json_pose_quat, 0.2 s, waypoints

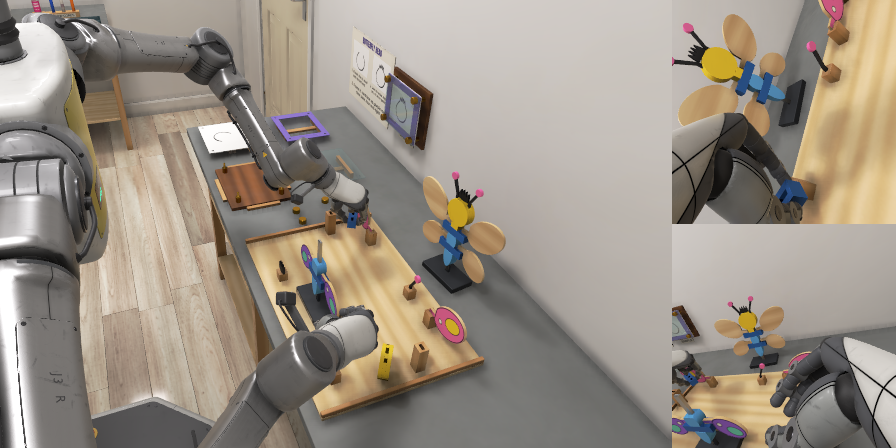R 451 -248 240, 7 76 -64, 100 -9 0, 18, tips 16 33 135, 26 68 136, 6 67 135, -11 43 71. L 673 165 103, 25 27 -93, -79 61 -4, 7, tips 16 -33 134, 17 -67 135, 7 -47 72, -11 -44 64. Base. Camera 192 -793 901, 33 72 -60, 92 -38 4
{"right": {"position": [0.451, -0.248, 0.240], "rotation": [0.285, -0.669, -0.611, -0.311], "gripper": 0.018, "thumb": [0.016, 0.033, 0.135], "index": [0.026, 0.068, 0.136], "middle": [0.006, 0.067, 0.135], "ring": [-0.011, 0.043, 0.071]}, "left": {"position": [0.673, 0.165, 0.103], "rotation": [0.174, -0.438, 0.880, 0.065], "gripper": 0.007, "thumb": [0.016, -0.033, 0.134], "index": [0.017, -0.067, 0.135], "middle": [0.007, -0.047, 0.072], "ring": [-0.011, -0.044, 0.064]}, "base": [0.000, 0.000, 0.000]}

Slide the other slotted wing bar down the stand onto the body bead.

{"right": {"thumb": [0.016, 0.034, 0.135], "index": [0.026, 0.068, 0.135], "middle": [0.006, 0.068, 0.135], "ring": [-0.011, 0.044, 0.071]}, "left": {"position": [0.663, 0.153, 0.153], "rotation": [0.173, -0.443, 0.877, 0.067], "gripper": 0.000, "thumb": [0.017, -0.049, 0.129], "index": [0.019, -0.054, 0.131], "middle": [0.007, -0.047, 0.070], "ring": [-0.011, -0.045, 0.063]}}
